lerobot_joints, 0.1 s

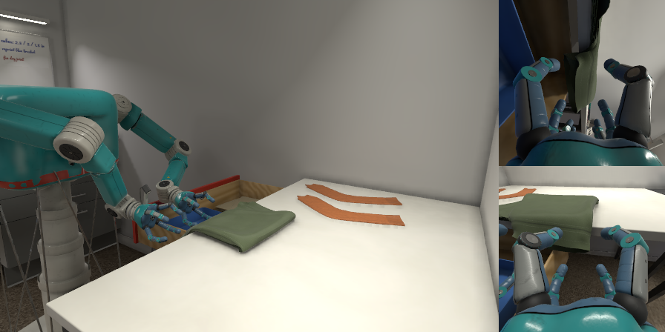R joints 88 -4 -129 85 19 -100 -77, 497 -9 799, 99 -8 -14, -15 -70 -70, 74, tips 0 -44 123, 44 0 123, 0 43 123, -44 0 123. L joints 37 42 -75 103 -48 -51 -29, 524 135 796, 94 -32 -14, 32 64 70, 84, tips 0 49 123, 48 0 123, 0 -49 123, -49 0 123. Torso joints 405. Base. Camera 1026 -749 1177, -35 91 -21, 93 36 2
{"right_j1.pos": 88.3, "right_j2.pos": -4.0, "right_j3.pos": -128.9, "right_j4.pos": 84.8, "right_j5.pos": 19.1, "right_j6.pos": -99.7, "right_j7.pos": -77.0, "right_grip.pos": 59, "right_thumb_x.pos": 0.0, "right_thumb_y.pos": -44.1, "right_thumb_z.pos": 122.8, "right_index_x.pos": 43.7, "right_index_y.pos": 0.0, "right_index_z.pos": 122.8, "right_middle_x.pos": 0.0, "right_middle_y.pos": 43.5, "right_middle_z.pos": 122.7, "right_ring_x.pos": -43.8, "right_ring_y.pos": 0.0, "right_ring_z.pos": 122.9, "left_j1.pos": 37.2, "left_j2.pos": 42.3, "left_j3.pos": -75.1, "left_j4.pos": 102.7, "left_j5.pos": -48.3, "left_j6.pos": -51.5, "left_j7.pos": -28.5, "left_grip.pos": 67, "left_thumb_x.pos": 0.0, "left_thumb_y.pos": 48.8, "left_thumb_z.pos": 123.2, "left_index_x.pos": 48.5, "left_index_y.pos": 0.0, "left_index_z.pos": 123.4, "left_middle_x.pos": 0.0, "left_middle_y.pos": -48.9, "left_middle_z.pos": 123.4, "left_ring_x.pos": -48.5, "left_ring_y.pos": 0.0, "left_ring_z.pos": 123.0, "t1.pos": 405.5, "forward.pos": 0.0, "left.pos": 0.0, "turn_left.pos": 0.0}

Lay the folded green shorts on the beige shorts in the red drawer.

{"right_j1.pos": 88.1, "right_j2.pos": -4.1, "right_j3.pos": -129.1, "right_j4.pos": 84.4, "right_j5.pos": 19.0, "right_j6.pos": -99.4, "right_j7.pos": -77.0, "right_grip.pos": 60, "right_thumb_x.pos": 0.0, "right_thumb_y.pos": -44.3, "right_thumb_z.pos": 122.9, "right_index_x.pos": 44.1, "right_index_y.pos": 0.0, "right_index_z.pos": 122.8, "right_middle_x.pos": 0.0, "right_middle_y.pos": 43.8, "right_middle_z.pos": 122.7, "right_ring_x.pos": -44.1, "right_ring_y.pos": 0.0, "right_ring_z.pos": 123.0, "left_j1.pos": 37.2, "left_j2.pos": 42.2, "left_j3.pos": -75.1, "left_j4.pos": 102.5, "left_j5.pos": -48.3, "left_j6.pos": -51.4, "left_j7.pos": -28.4, "left_grip.pos": 68, "left_thumb_x.pos": 0.0, "left_thumb_y.pos": 49.8, "left_thumb_z.pos": 123.2, "left_index_x.pos": 48.9, "left_index_y.pos": 0.0, "left_index_z.pos": 123.4, "left_middle_x.pos": 0.0, "left_middle_y.pos": -48.7, "left_middle_z.pos": 123.4, "left_ring_x.pos": -49.5, "left_ring_y.pos": 0.0, "left_ring_z.pos": 123.0, "t1.pos": 405.5, "forward.pos": 0.0, "left.pos": 0.0, "turn_left.pos": 0.0}
